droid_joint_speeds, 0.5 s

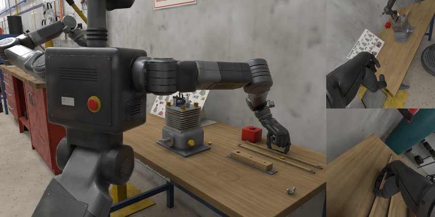R joints 93 47 -122 60 -104 84 -47, 507 -533 775, 0 -1 -100, -40 -92 1, 34, tips 15 13 125, 15 81 126, 6 43 74, -10 40 66, -21 39 59. L joints 138 76 -109 96 125 -83 -37, 413 362 1113, 0 0 -100, -50 87 1, 12, tips 17 -28 106, 17 -67 108, 6 -43 74, -10 -40 66, -21 -39 59. Torso joints 252. Base. Camera -688 -572 1233, 87 42 -24, 43 -90 -1

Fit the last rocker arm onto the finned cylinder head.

[0.00, 0.00, 0.00, 0.00, 0.00, 0.00, 0.00, 0.83, 0.001, 0.021, -0.003, 0.003, -0.023, -0.003, 0.000, 0.001, -0.006, 0.000, 0.000, -0.006, 0.002, 0.000, -0.004, 0.00, 0.00, 0.00, 0.00, 0.00, 0.00, 0.00, 0.87, 0.000, 0.000, 0.000, 0.000, 0.000, 0.000, 0.000, 0.000, 0.000, 0.000, 0.000, 0.000, 0.000, 0.000, 0.000, 0.000, 0.000, 0.000, 0.000]
